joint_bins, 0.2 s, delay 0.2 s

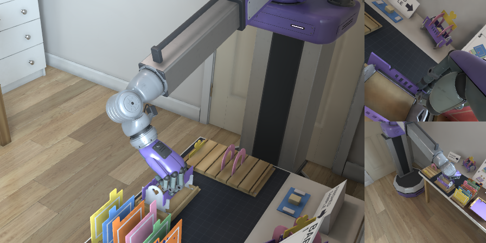R joints 1 74 307 39 -83 -104, 777 100 795, -3 3 -100, -10 99 3, 0, tips 15 39 122, 24 55 121, 6 54 123, -8 31 75, -18 32 67. Torso joints 705. Camera 1427 553 1494, -70 -47 -54, -58 81 5

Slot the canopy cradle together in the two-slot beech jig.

128 127 129 128 129 127 0 128 128 128 128 128 128 128 128 128 128 128 128 128 128 128 128
